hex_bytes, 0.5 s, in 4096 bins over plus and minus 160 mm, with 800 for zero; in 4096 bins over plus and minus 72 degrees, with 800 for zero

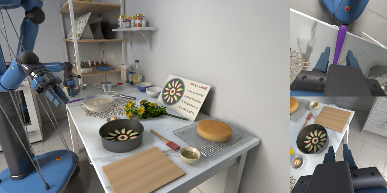R -336 250 642, 65 70 -31, -43 0 -90, 25. L -580 442 1273, 0 100 0, -67 0 74, 46. Base. Camera 502, 0 34 94, 100 0 0

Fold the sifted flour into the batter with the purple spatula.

800800800800800800BAB80D80EA177FD803815F01800800800
